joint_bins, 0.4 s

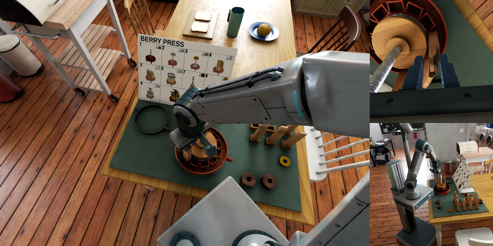R joints -34 21 55 128 -25 41 16, 114 374 209, -1 2 -100, -100 0 1, 24. Torso joints 519. Base. Head 52 61. Camera -36 203 763, 30 38 -87, 79 -61 0

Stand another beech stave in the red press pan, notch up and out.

192 109 149 131 153 138 46 55 128 128 128 128 128 128
